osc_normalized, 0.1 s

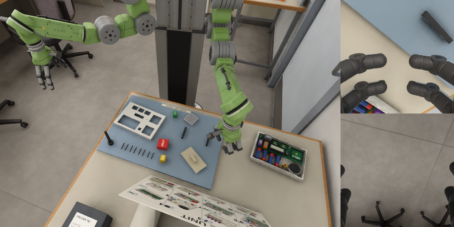R 336 -522 947, 0 0 -100, 99 11 0, 126, tips 18 -74 147, 18 74 147, -18 74 147, -18 -74 147. L 495 285 857, -6 8 -99, -86 -51 1, 24, tips 18 20 131, 18 -20 131, -18 -20 130, -18 20 130. Base. Camera 922 139 1579, -59 -12 -80, -19 98 0

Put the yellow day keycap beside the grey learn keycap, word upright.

[0.000, -0.002, -0.001, 0.000, 0.000, 0.000, -1.00, 0.000, 0.000, 0.000, 0.000, 0.000, 0.000, 0.000, 0.000, 0.000, 0.000, 0.000, 0.000, 0.050, -0.150, 0.007, -0.014, -0.007, 0.161, 0.62, 0.000, 0.000, 0.000, 0.000, 0.000, 0.000, 0.000, 0.000, 0.000, 0.000, 0.000, 0.000, 0.000, 0.000, 0.000]
